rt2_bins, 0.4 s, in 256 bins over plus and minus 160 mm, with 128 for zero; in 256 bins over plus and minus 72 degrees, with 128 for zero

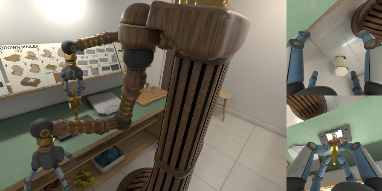R 570 223 302, -1 0 -100, 95 31 -1, 37, tips 0 -28 178, 29 -1 178, 1 28 178, -29 0 179. L 305 550 67, 0 0 -100, 0 -100 0, 195, tips 0 110 179, 110 0 179, 0 -110 179, -110 0 179. Base. Camera -283 774 791, 47 -76 -45, -82 -56 10

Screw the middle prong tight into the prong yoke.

0 128 128 124 129 127 136 192 128 123 129 131 129 129 127 133 129 125 128 129 128 128 128 128 128 128 0 128 128 128 128 128 128 128 128 128 128 128 128 128 128 128
